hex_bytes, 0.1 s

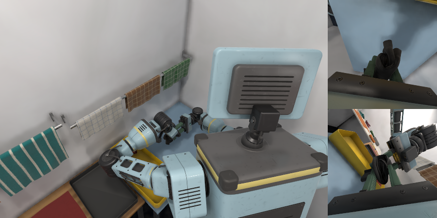R 88 930 764, -71 0 -71, -18 -97 18, 30. L 68 948 746, 27 93 26, -70 1 72, 31. Base. Camera 1099, 2 70 72, 100 -2 0

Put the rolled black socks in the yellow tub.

800800800800800800ABC800800800800800800B9A800800800
